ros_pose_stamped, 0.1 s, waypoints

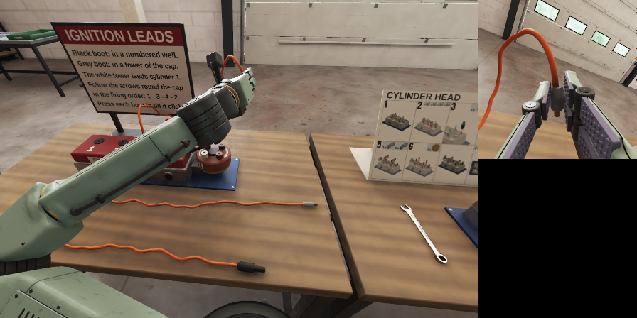R 757 49 328, 98 -19 -6, -15 -90 41, 15. Base. Camera 240 9 501, 76 8 -65, 11 -99 0
pose: {position: {x: 0.7566, y: 0.0490, z: 0.3282}, orientation: {x: 0.724, y: 0.084, z: 0.653, w: 0.208}}
gripper: {position: 0.0150}
base: {forward: 0.0000, left: 0.0000, turn_left: 0.000}

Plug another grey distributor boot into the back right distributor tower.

pose: {position: {x: 0.7527, y: 0.0860, z: 0.2576}, orientation: {x: 0.735, y: 0.031, z: 0.661, w: 0.148}}
gripper: {position: 0.0002}
base: {forward: 0.0000, left: -0.0002, turn_left: 0.000}
